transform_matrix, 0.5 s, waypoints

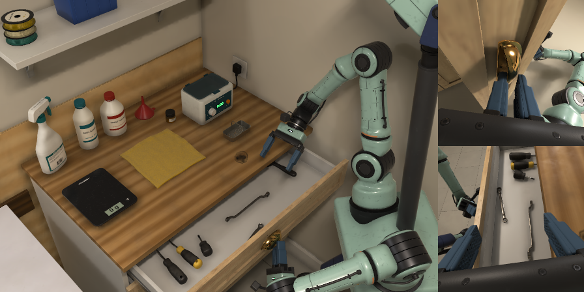R 228 -264 209, 50 61 -62, 78 -62 2, 94. L 222 -56 18, 1 -88 48, -43 43 79, 15. Camera 414 917 1329, 0 -75 -67, -100 0 0
right matrix: 0.369 0.785 0.498 0.228 0.495 -0.620 0.609 -0.264 0.786 0.022 -0.617 0.209; gripper: 0.094
left matrix: 0.902 -0.433 0.006 0.222 0.213 0.432 -0.876 -0.056 0.376 0.791 0.482 0.018; gripper: 0.015

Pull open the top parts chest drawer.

right matrix: 0.383 0.798 0.465 0.218 0.513 -0.603 0.611 -0.239 0.768 0.004 -0.640 0.186
left matrix: 0.900 -0.437 0.004 0.187 0.214 0.433 -0.875 -0.021 0.381 0.788 0.483 0.020; gripper: 0.000
